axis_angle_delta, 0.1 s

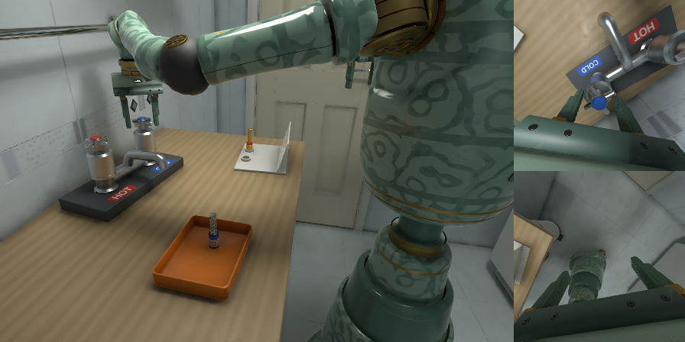R 414 -232 204, 0 0 -100, 0 -100 0, 110. L 528 480 149, 0 0 -100, 18 98 0, 56. Base. Camera -266 698 409, 72 -53 -45, -58 -81 3

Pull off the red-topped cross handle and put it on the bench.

right position: 0.0 0.0 0.0
left position: 0.0 0.0 0.3; rotation: -0.12 0.99 0.03 0.1
base: 0.0 0.0 0.0
